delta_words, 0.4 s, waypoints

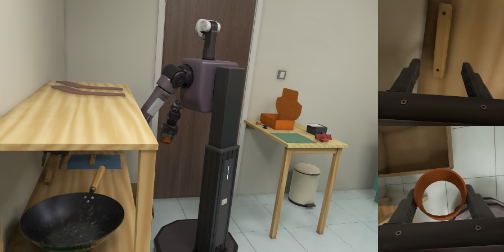R -106 628 1996, -24 93 28, 95 16 25, 66. L -585 576 1309, -28 96 8, 91 24 34, 62. Base. Camera 1409, 2 25 97, 100 -9 0

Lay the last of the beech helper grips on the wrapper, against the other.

R right 0 close 3 L left 21 down 59 away 15 cw 1 B500500500
